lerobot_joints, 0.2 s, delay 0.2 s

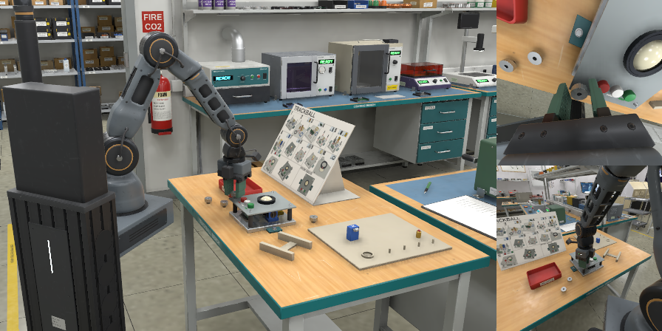R joints 45 19 127 0 33 143, 310 -250 85, 1 0 -100, -14 -99 0, 32. Torso joints 464. Base. Camera -1088 -962 666, 86 41 -30, 43 -90 0
{"j1.pos": 45.0, "j2.pos": 18.6, "j3.pos": 127.5, "j4.pos": 0.3, "j5.pos": 33.4, "j6.pos": 142.7, "grip.pos": 34, "t1.pos": 463.7, "forward.pos": 0.0, "left.pos": 0.0, "turn_left.pos": 0.0}

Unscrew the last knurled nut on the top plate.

{"j1.pos": 44.9, "j2.pos": 18.7, "j3.pos": 127.5, "j4.pos": 0.0, "j5.pos": 33.4, "j6.pos": 154.4, "grip.pos": 16, "t1.pos": 463.7, "forward.pos": -0.1, "left.pos": 0.0, "turn_left.pos": 0.0}
